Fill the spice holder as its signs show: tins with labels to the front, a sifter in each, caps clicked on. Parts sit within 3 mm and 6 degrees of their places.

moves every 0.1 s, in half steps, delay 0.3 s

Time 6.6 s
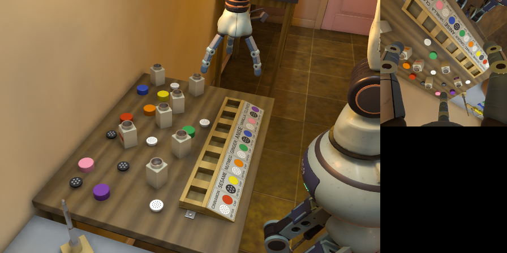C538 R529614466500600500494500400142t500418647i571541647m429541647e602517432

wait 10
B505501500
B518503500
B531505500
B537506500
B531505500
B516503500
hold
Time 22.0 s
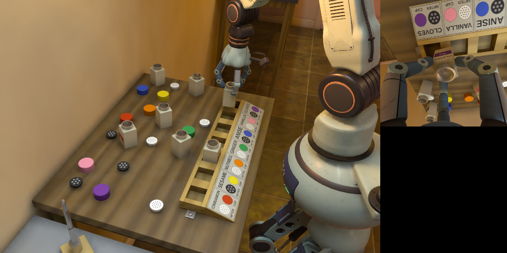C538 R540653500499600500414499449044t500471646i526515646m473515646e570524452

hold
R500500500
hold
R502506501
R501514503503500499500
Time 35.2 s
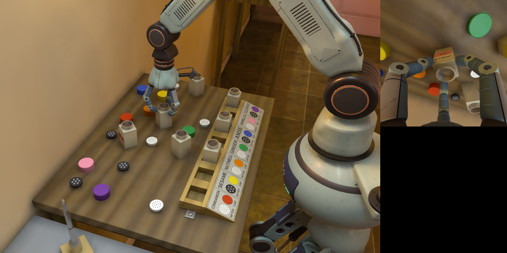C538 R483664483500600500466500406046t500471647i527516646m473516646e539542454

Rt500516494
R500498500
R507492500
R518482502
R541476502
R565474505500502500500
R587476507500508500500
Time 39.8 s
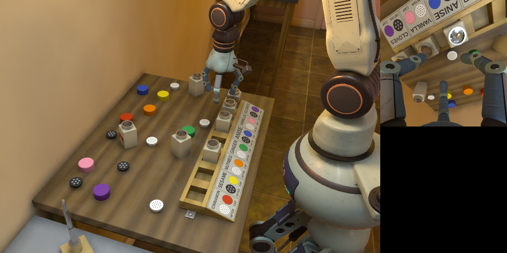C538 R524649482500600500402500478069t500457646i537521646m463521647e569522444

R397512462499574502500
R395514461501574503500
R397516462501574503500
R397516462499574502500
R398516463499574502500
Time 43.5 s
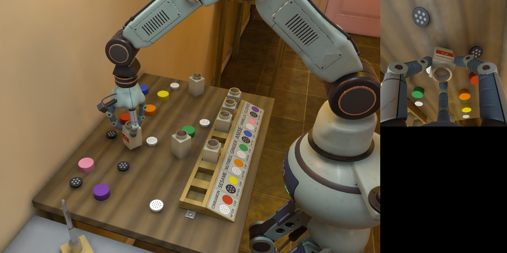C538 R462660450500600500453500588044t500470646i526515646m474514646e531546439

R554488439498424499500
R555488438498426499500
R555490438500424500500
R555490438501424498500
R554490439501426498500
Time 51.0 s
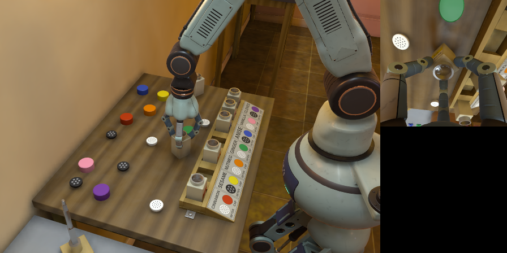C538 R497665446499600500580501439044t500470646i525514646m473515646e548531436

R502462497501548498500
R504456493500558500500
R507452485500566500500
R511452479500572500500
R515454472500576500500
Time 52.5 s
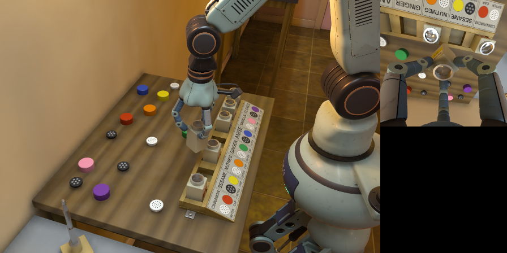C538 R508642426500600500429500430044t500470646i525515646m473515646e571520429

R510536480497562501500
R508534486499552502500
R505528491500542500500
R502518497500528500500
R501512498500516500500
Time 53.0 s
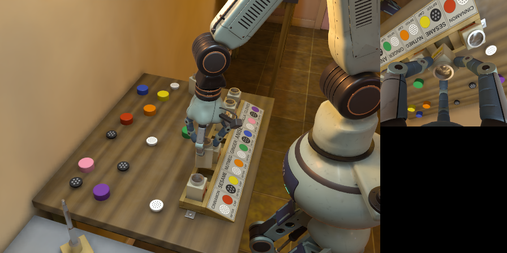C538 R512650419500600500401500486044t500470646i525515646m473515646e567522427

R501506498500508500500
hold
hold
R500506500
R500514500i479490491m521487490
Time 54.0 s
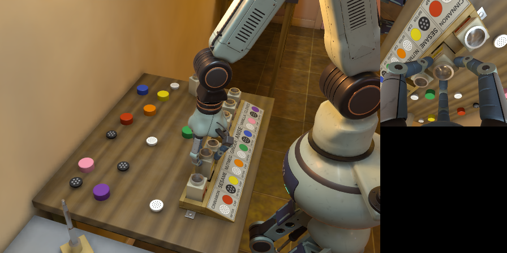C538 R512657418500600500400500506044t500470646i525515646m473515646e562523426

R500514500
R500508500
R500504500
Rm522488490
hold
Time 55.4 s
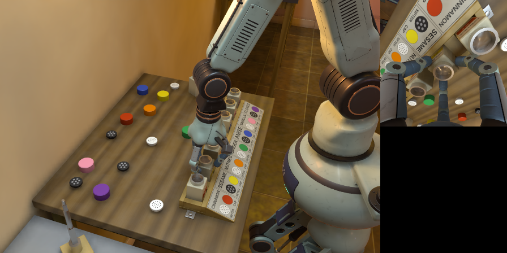C538 R512663418500600500400500506051t500467646i527517646m470517646e557526425

R500448561
R498464586
R498480602501496498500
R499492612501490498500
R498502614501480498500
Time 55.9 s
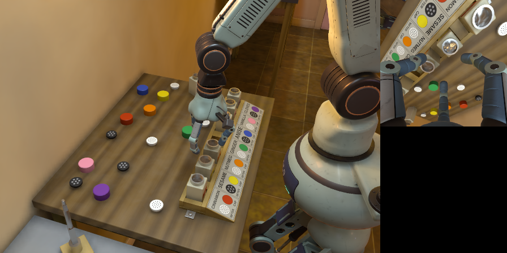C538 R512649431499600500400499505069t500458646i537522646m463521646e569521430

R499506615502468501500
R498508614502454501500
R499510612503444499500
R499512615503440499500
R498512617502438501500
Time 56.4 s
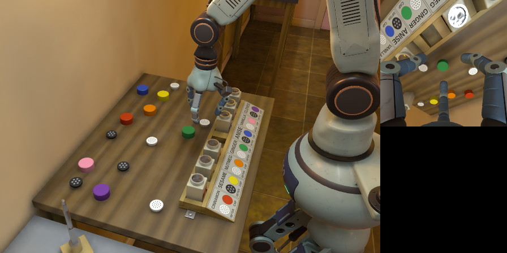C538 R512649461500600499402499481069t500458646i537522646m463521646e566522438

R499510615502436501500
R499510615503436499500
R498512614503438499500
R498512614502438501500
R499512615502438501500
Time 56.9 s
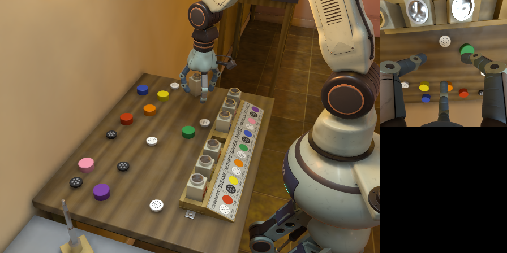C538 R512651489500600499424499435069t500458646i537522646m463521646e561526448

R498514614502440501500
R499516608502446501500
R498518598503454499500
R500514573503468499500
R499510544502482501500
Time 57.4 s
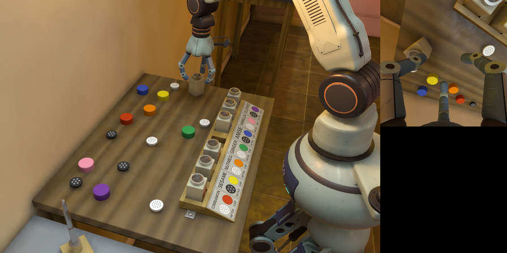C538 R512654519500600499470499405069t500458646i537522646m463521646e555535465

R499504521502492501500
hold
R500500500
hold
R500502500t500504500i496497500m504498500
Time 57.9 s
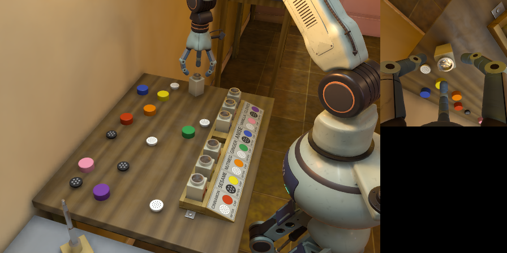C538 R511656533500600500491500400069t500458646i537522646m463521646e553543476

R498514499
R498526499t500504500m504497500
R500532500t500504500i496498500m504497500
R501530498t500504500i496498500m504498500
R501522498t500504500i496498500m504498500
R500514500t500504500i496498500m504498500
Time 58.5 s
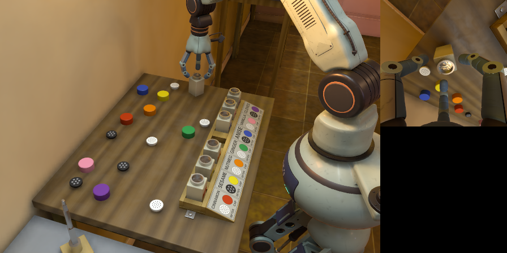C538 R511660533500600500491500400060t500462646i533519646m467519646e552544477

Rt500504500i496498500m504498500
Rt500504500i496498500m504498500
Rt500504500i499500500m501499500
Rt500505499i493496498m507496498
Rt500511496i485491494m515491494
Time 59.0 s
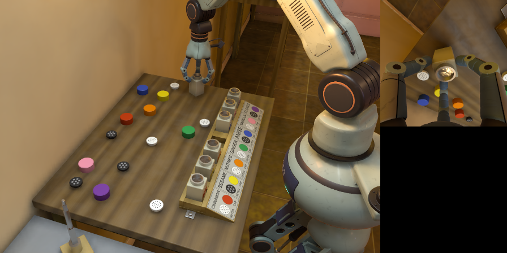C538 R511664533500600500491500400047t500468646i528516647m473516647e550546478

Rt500516494i478486490m522487490
Rt500516494i479487490
hold
Ri480488491m520488491
R500492496500506500500
R500482488500512500500
R505470470500524500500
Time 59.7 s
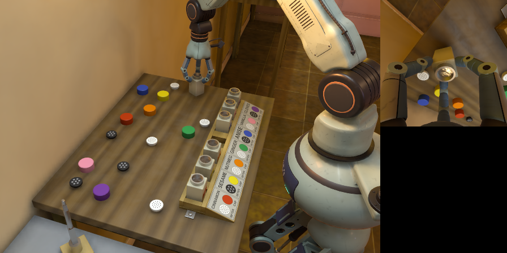C538 R511664533500600500491500400044t500470646i526515646m475515646e551546478

R509460451500534500500
R512456432500548500500
R513458421500558500500
R514460417498568499500
R513462414498574499500
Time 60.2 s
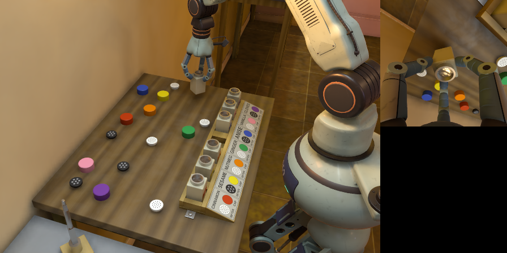C538 R513656523499600501464500407044t500470646i526515646m475515646e554538469

R514466412498576499500
R515468411497576501500
R515472411497578501500
R514474412498576499500
R514476410498576499500
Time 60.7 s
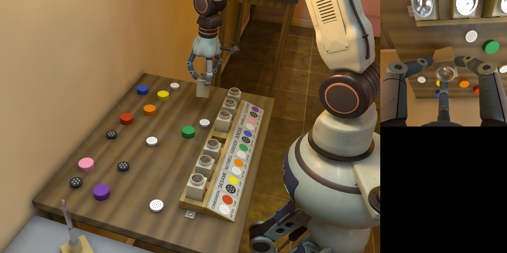C538 R516647502499600501418500443044t500470646i526515646m475515646e561528456

R515478408498578499500
R516482409498578499500
R515488411498576499500
R514496410498576499500
R513506414497576501500
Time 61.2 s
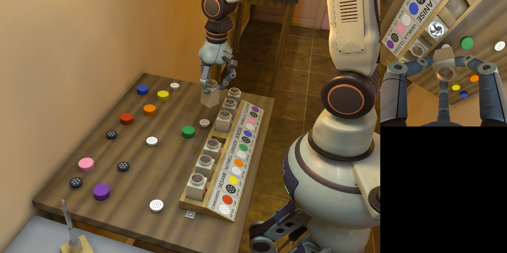C538 R520641478500600501401499512044t500470646i526515646m475515646e572521440

R512522427499572502500
R509536444500566500500
R506550464498554499500
R502556478497542501500
R500546488497528501500i481487491m519487491
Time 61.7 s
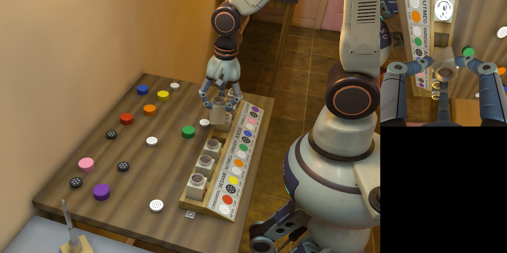C538 R524644455500600501435499576044t500470646i526515646m475515646e580518432

R501530494500516500500
R501514498500508500500
hold
hold
R502506501
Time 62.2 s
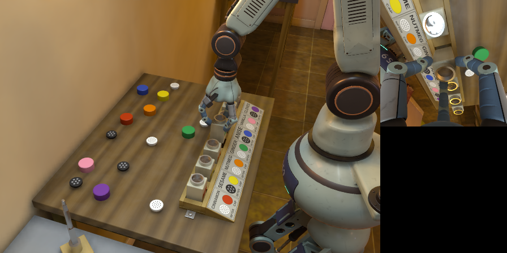C538 R525654451500600500455500589044t500470646i526515646m475515646e572520434

R502514501497500501500
R500518500
R499520502
R500524500
R500524500
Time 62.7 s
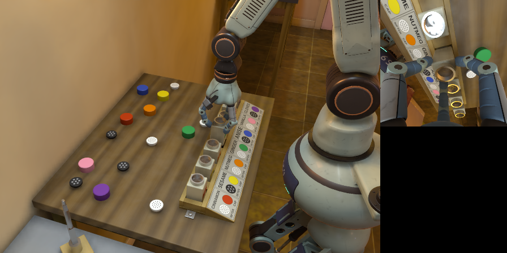C538 R525656451500600499455501589044t500470646i526515646m475515646e570521435

R501520498
R500514500
R500508500
hold
R500502500
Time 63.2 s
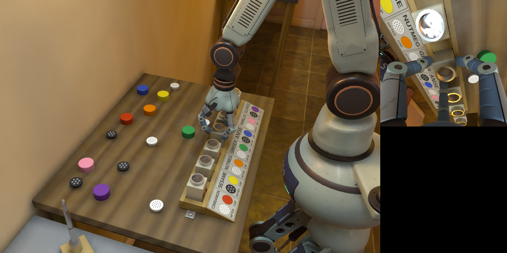C538 R525662451500600499455501589044t500470646i526515646m475515646e564523437

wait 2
R500500500t500509497i490494496m510493496
Rt500501500i499500500m501500500
Rt500498500i502501500m498501500
R500498500t500496500i503502500m497502500
R500488500t500494500i506503500m494503500
R497472501t500494500m494503500
R492452502t500497500
R482444503500498500500
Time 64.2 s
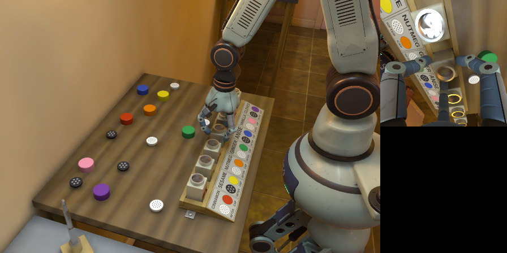C538 R525662451500600499455501589053t500465646i530517646m471517646e565523437

R458456507500488500500
R433476510500478500500
R409496514500464500500
R393510516500452500500
R391520517500444500500
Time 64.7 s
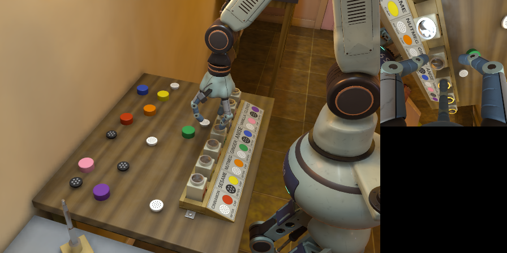C538 R516650453500600499448501585061t500462646i533519646m467519646e569521435

R390524519501438503500
R390528519501436503500
R392530518501436503500
R393530516501438503500
R393530516501438503500
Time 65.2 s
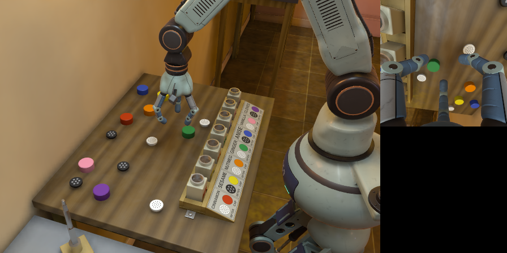C538 R487655457500600499412501547061t500462646i533519646m467519646e547532440

R392534518501436503500
R394538519501438503500
R398538517501444503500
R409534514501454503500
R433524510501468503500
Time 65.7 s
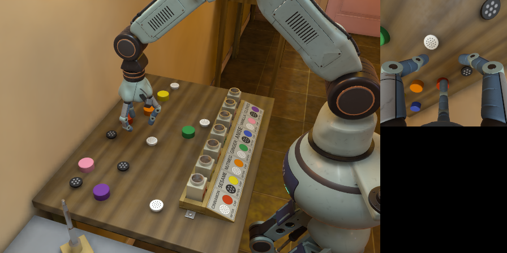C538 R461663462500600499400500496061t500462646i533519646m467519646e531547444

R458512507502480501500
R482504503
R494502501
R500500500499500502500
hold
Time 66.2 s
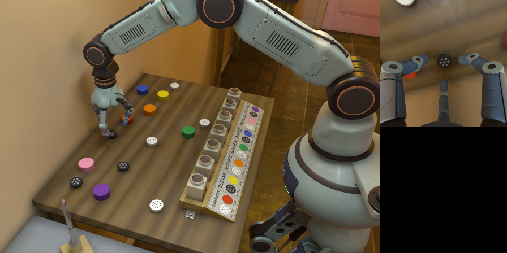C538 R443669465500600500407500464061t500462646i533519646m467519646e518566446

hold
R500504500t500505500i496498500m504498500
R500510500
R499518502t500505500i496498500
R499524502t500505500i496498500m503498500
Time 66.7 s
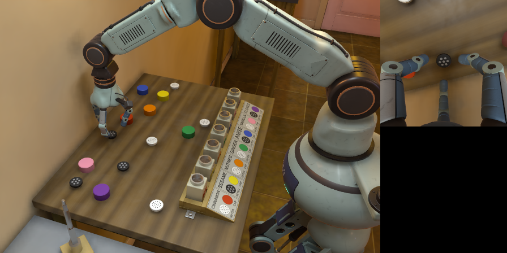C538 R443670465500600500407500464060t500462646i533519646m467519646e518566447

R500526500t500505500i496498500m503498500
R500526500t500505500i496498500m503498500
R500520500t500505500i496498500m503498500
R500512500t500505500i497498500m503498500
Rt500505500i496498500m503498500
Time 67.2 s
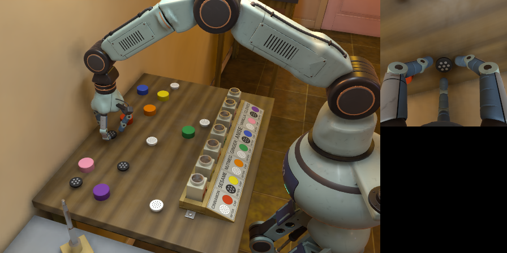C538 R443676465500600500407500464044t500471646i526515646m473516646e516570447

Rt500505500i497498500m503498500
Rt500505500i497498500m503498500
Rt500505500i496498500m503498500
R500502500t500501500i499500500m500500501
R500502500t500506497i492495496m507496497
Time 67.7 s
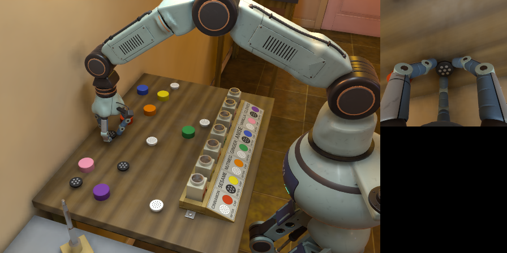C538 R443677465500600500407500464033t500479647i522513646m477513646e516571447

Rt500511494i485491492m515491493
Rt500515492i481488489m520489489
R502498501t500514493i482489490m519489490
R510492504i482489491
R523484509t500509497i488493495m512493495
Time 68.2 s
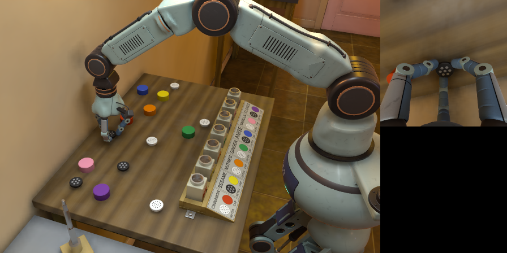C538 R443678465500600500407500464029t500481646i520512645m478512646e516571447

R549478519502498501500
R574476529500496500500t500509496
R593476536500494500500t500510495i486492494m514493494
R601476539500492500500i487493495m513493495
R601478539501490498500t500511495i485492493m515492493
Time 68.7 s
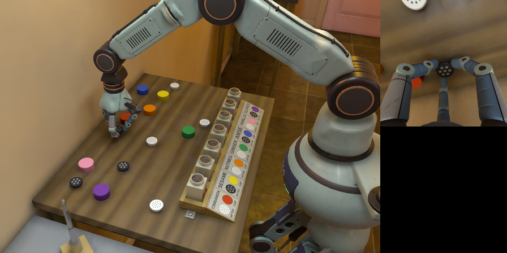C538 R452673469499600500407499462029t500481646i520512646m479512645e521561449

R600478540499490497500t500512494i483490491m517490492
R600478540499488497500t500514494i481489490m519489491
R598476539501488498500
R601476539501488498500
R602474540499488497500
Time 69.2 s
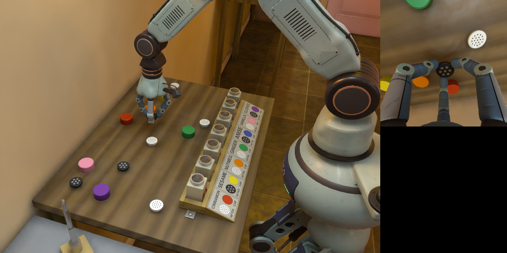C538 R479667479499600500411499454028t500481646i520512646m479512646e536544453

R601474539499488497500t500512494i483491492m517491492
R599474538501488498500t500514493i481490490m518490490
R598474539501488498500
R600472540501488498500
R598472539499488497500
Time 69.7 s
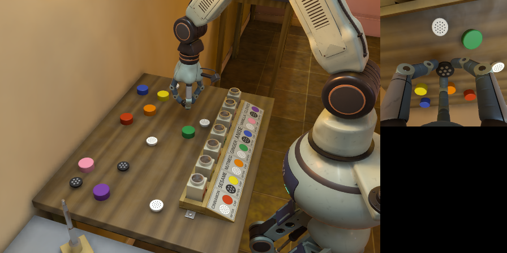C538 R504661489499600500416499445028t500481646i520512646m479512646e549534454

R598470539499490497500
R591474535501492498500
R583478533501492498500
R560486525
R539494517
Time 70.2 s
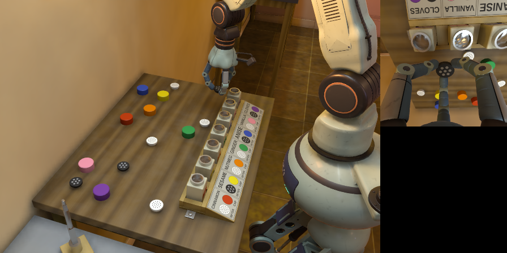C538 R534653500499600500423499436028t500482646i520512646m479512645e567525453

R518500509501498498500t500511495i484491492m516492493
Rt500508496i487493494m513493495
hold
Rt500509496
R500502500
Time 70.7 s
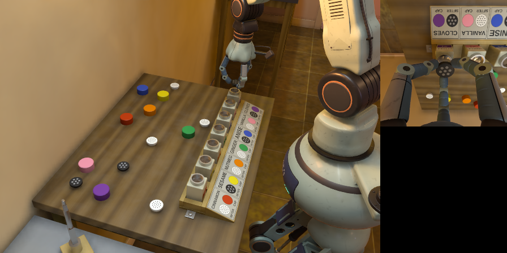C538 R543651504500600501425500434028t500481646i520512646m479513646e571523453

R500512500
R499524502499502502500
R499528502
R500524500
R500520500
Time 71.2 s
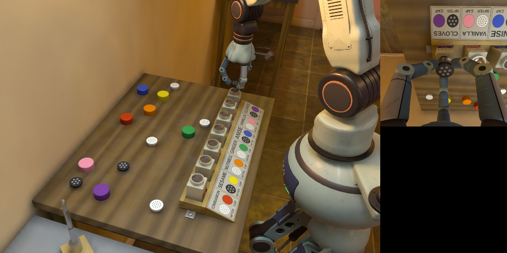C538 R543654504499600500425500434029t500481646i520512646m478512646e570524455

R500520500
R500518500t500510496m514492494
R500514500t500511495i485492493m516491492
R498512499t500512494i483491492m518490491
R498512499t500513494i482490491m519490490
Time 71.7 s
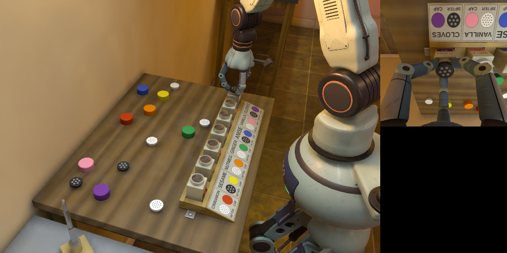C538 R543658505499600500424499434028t500481645i520512645m479512646e568526458

Rm519490491
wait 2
R500508500t500507497i490495496m510495496
R500504500t500499500i499500500m501500500
R500502500t500498500i502501500m498501500
R500500500t500496500i503502500m497502500
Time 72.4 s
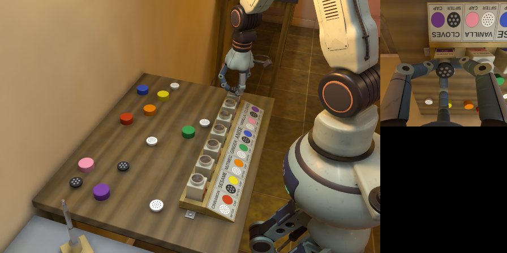C538 R543659505499600500424499435029t500481645i520512645m478513645e568526458

R500488500t500487501i509505501m491505501
R496472502t500485501i511506501m489506501
R484460511t500490501i507504501m494503501
R470460522m499501500
R447476536
R426496551
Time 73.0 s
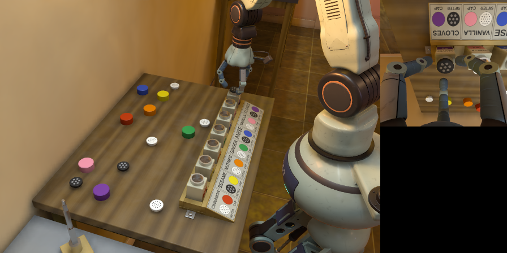C538 R542655505499600500424499434053t500467646i529517646m469518646e569525457

R415516561
R413528561
R414538560
R414544560
R414548560
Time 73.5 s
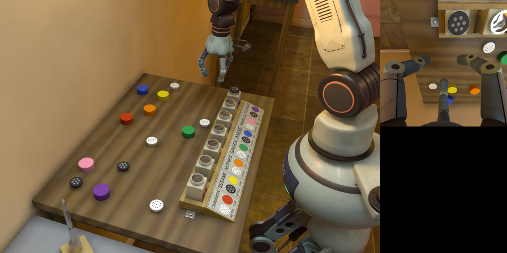C538 R525652517500600500424500434055t500465646i531518646m469518646e563530462

R414550560502498501500
R420546557
R428542552502500501500
R446528537
R464516525
